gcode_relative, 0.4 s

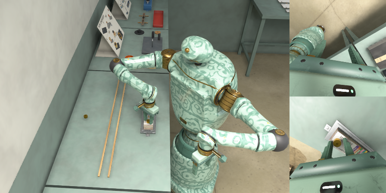R 351 -92 74, 1 1 -100, 17 -99 0, 34. L 400 369 162, 0 0 -100, 100 0 0, 73. Base. Camera 1103 860 1251, -47 -62 -64, -80 60 1

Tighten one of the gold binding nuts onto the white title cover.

T1 G91 G1 X-0.5 Y0.6 Z-0.3 A-0.2 B0.1 C5.7 S0.0
